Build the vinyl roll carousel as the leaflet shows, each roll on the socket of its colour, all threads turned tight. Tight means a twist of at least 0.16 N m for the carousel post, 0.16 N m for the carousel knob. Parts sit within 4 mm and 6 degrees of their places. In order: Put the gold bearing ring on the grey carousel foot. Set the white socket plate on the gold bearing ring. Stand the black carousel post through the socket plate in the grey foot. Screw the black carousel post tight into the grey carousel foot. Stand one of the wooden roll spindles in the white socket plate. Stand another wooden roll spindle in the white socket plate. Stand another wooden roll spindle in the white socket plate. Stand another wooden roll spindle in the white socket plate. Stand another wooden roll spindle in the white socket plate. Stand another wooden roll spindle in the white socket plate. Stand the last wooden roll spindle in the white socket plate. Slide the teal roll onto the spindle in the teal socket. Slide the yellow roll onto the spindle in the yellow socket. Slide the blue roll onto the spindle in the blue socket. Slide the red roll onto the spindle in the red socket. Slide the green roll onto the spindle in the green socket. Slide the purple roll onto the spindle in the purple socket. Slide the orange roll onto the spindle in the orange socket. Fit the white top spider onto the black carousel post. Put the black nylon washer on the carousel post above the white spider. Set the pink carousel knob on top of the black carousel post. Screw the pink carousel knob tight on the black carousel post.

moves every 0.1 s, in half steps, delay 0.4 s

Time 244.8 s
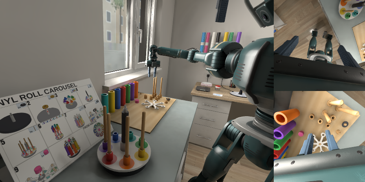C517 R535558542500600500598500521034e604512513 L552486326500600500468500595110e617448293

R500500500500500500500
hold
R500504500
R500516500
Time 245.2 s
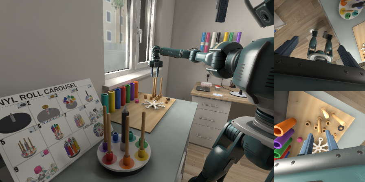C517 R539558546501600501599499517034e606512513 L552486326500600500468500595110e617448293

R501532502
R501546502
R501552502498500501500e502510499 Le499500498
R500544500
R500532500
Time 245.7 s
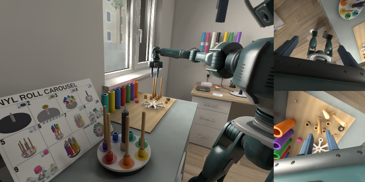C517 R539562546501600501599499517034e606512513 L552486326500600500468500595110e617448293

R500518500
R500506500
hold
R500500500500500500466
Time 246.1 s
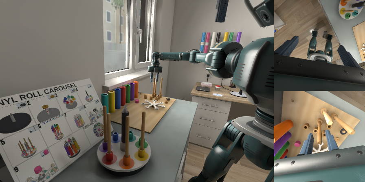C517 R539571546501600500599499517034e606513513 L552486326500600500468500595110e617448293

hold
hold
hold
hold
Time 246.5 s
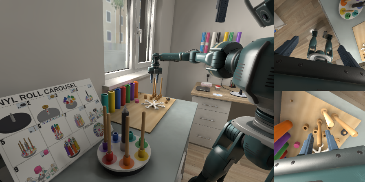C517 R539572546501600500599500517034e606513513 L552486326500600500468500595110e617448293

hold
hold
hold
R500486500
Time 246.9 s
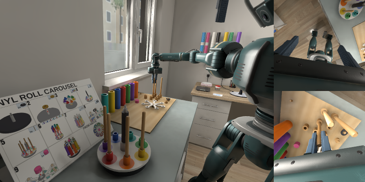C517 R539572546501600500599499517011e606513513 L552486326500600500468500595110e617448293

R500474500
R500462500
R499456496
R487454481500496500500
R471456462500490500500
R457466439500482500500e479502501
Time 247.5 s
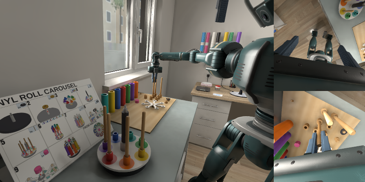C517 R539569546501600500599499517011e606513513 L552486326500600500468500595110e617448293

R445476420500478500500e471506498
R442484410500476500500
R443488406500474500500
R443492401500474500500
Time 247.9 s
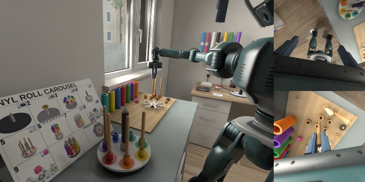C517 R536560542500600500598500520011e605512513 L552486326500600500468500595110e617448293

R448494402500476500500
R449498401498476501500
R449498401498474501500
R451498401500474500500
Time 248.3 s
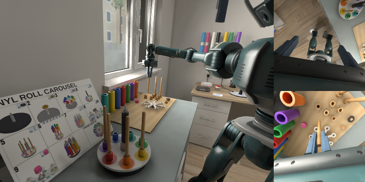C517 R524556524500600501593500537011e598512512 L552486326500600500468500595110e617448293

R452500398500474500500
R456500397500474500500
R456500397500474500500
R458500396498476501500e435498466
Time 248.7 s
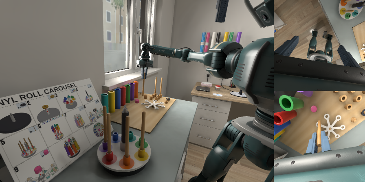C517 R513555503500600501584500554011e588512510 L552486326500600500468500595110e617448293

R461500397498476501500e436492464 Le499498498
R463498397500474500500
R462498395500474500500
R464500394500474500500
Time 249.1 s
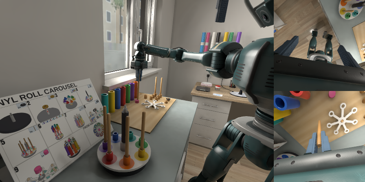C517 R504554481500600501572499569011e574512505 L552486326500600500468500595110e617448293

R466500393498474501500
R468500393498476501500
R469500392500476500500
R472500393500474500500
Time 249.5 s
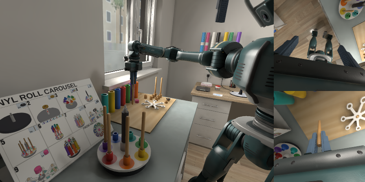C517 R495554458500600501558499582011e560511496 L552486326500600500468500595110e617448293

R474498392500474500500
R476498392501474502500e456488418
R478500391499474503500
R479500390498476501500
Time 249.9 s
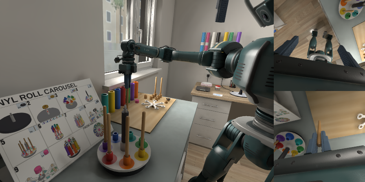C517 R488554435500600501542499591011e546511482 L552486326500600500468500595110e617448293

R484500391500476500500
R487500398500476500500
R490498408499478503500
R493498432499484503500
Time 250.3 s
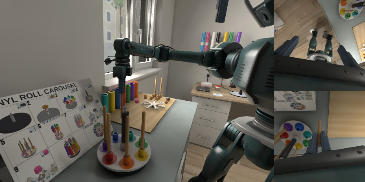C517 R483554409499600501521499598011e534509459 L552486326500600500468500595110e617448293

R497500456500490500500
R499500479
hold
hold
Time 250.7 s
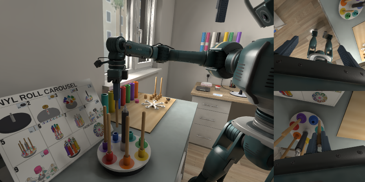C517 R480554388499600501504499600011e531508442 L552486326500600500468500595110e617448293

hold
hold
R500514500
R498526501
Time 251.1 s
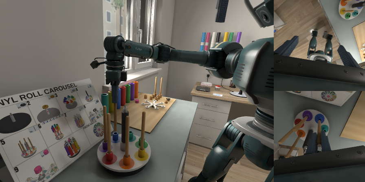C517 R480554384499600501501499600011e531508439 L552486326500600500468500595110e617448293

R499536503
R500538500
R500534500
R500526500
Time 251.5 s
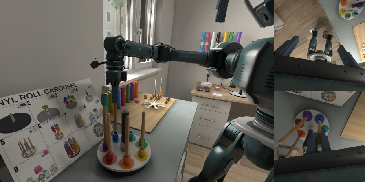C517 R480554384499600501501499600011e531509439 L552486326500600500468500595110e617448293

R500516500
hold
hold
R500502500500500500515
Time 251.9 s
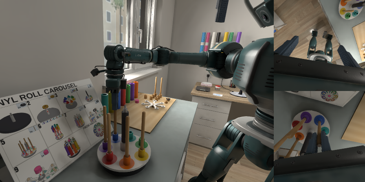C517 R480562384499600501502499600011e531512439 L552486326500600500468500595110e617448293

hold
hold
hold
hold
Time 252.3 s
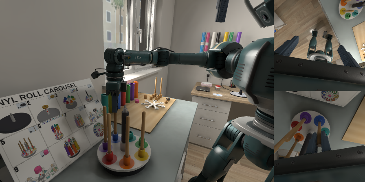C517 R480564384500600501501499600011e531513439 L552486326500600500468500595110e617448293

hold
hold
hold
hold
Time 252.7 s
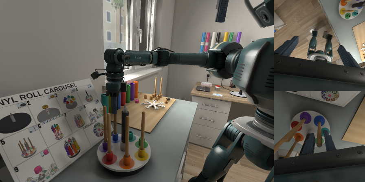C517 R480564384500600501501499600026e531513440 L552486326500600500468500595110e617448293

hold
R500486500
R500470500
R500446500
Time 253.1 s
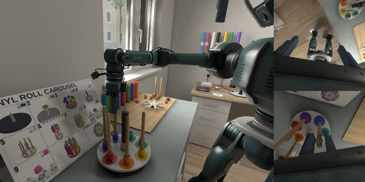C517 R480564384500600501501499600026e531513440 L552486326500600500468500595110e617448293

R502434506
R504442524500506500500
R506464547500512500500
R512484574500518500500
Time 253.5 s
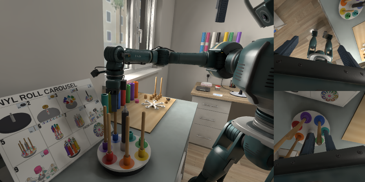C517 R480560384499600501501499600026e531510439 L552486326500600500468500595110e617448293

R519498593500522500500
R523504604500524500500
R526506608500526500500
R529508609500526500500
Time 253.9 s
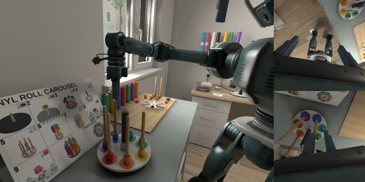C517 R481550389499600501506499600026e531507444 L552486326500600500468500595110e617448293

R532508607499526498508
R534506605501526497500
R534504605502526499500
R536504604500526500500
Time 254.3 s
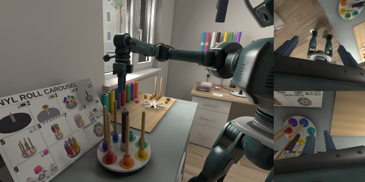C517 R485550411498600501523499597026e537508465 L552486326500600500468500595110e617448293

R537506603500526500500
R539506603499526498500
R539506603499526498500
R542506604502526499500
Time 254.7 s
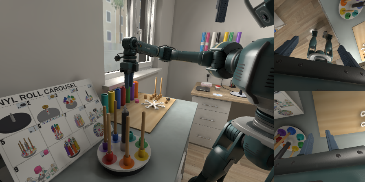C517 R492551434499600501542499591034e547510483 L552486326500600500468500595110e617448293

R543504601502526499500
R545504601500526500500
R545506601500526500500
R547506600500526500500
